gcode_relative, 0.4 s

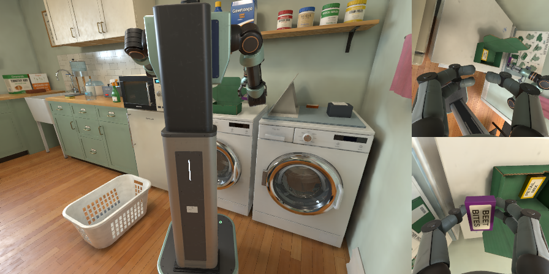R 583 -302 984, 30 1 -95, 30 95 11, 47, tips 0 -32 145, 12 32 147, -12 32 146. L 687 151 1179, 19 -61 -77, -12 -79 60, 16, tips 0 17 130, 12 -16 130, -12 -16 131. Base. Camera -808 -122 1195, 93 8 -35, 7 -100 -3

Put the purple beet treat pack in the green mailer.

T1 G91 G1 X24.3 Y95.6 Z12.8 A8.8 B-1.8 C5.1 S31.7
T2 G91 G1 X-0.3 Y-0.1 Z0.2 A0.0 B0.0 C0.0 S16.4
